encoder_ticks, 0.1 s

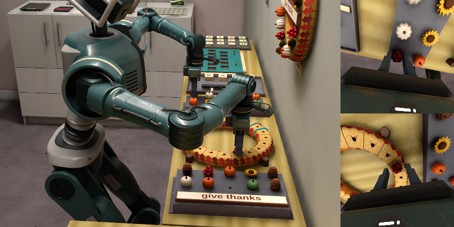R joints 84 34 -83 98 -95 94 -116, 469 -125 67, 0 0 -100, 0 -100 0, 46. L joints 117 83 -122 132 -92 84 -131, 316 326 57, 0 0 -100, 1 -100 0, 30. Torso joints 358. Base. Camera 359 -1385 769, -7 90 -43, 100 8 0
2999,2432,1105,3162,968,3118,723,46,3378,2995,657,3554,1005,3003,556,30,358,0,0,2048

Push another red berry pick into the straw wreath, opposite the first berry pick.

3031,2431,1125,3161,1000,3153,724,46,3406,2995,693,3555,1052,3049,555,0,358,0,0,2048
